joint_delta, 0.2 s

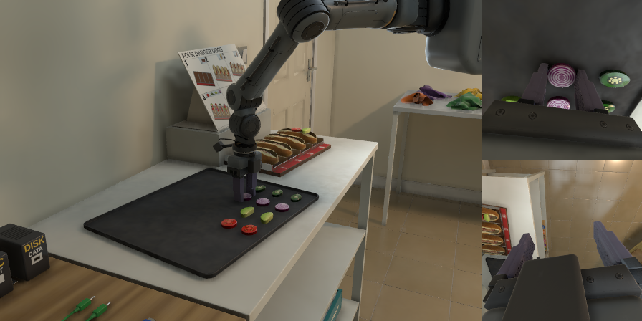R joints 160 26 -127 113 -68 56 -164, 391 -158 523, 0 0 -100, -50 -87 0, 94. L joints 82 109 -130 94 -43 0 -74, 123 657 18, 0 0 -100, 53 -85 0, 42. Torso joints 637. Base. Camera -1037 1004 529, 91 -26 -32, -28 -96 0

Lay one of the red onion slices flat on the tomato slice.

L500500500500500500500497
